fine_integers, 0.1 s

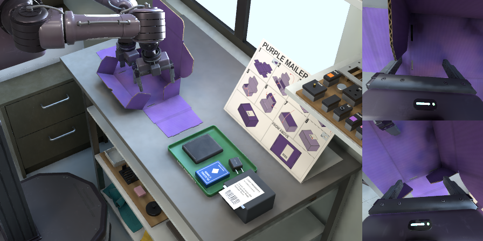R 499 -105 88, 12 0 -99, 95 -28 12, 109. L 486 91 15, 0 0 -100, -3 -100 0, 109. Base. Camera -205 -1352 1282, 39 60 -69, 84 -54 1
49873,-10494,8821,24553,18333,1451,10859,48578,9094,1479,-31404,403,53,10890,0,0,0

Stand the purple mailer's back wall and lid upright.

50011,-10559,8469,24637,18362,1330,10844,49938,9100,1565,-31256,284,254,10930,-1,-7,-4
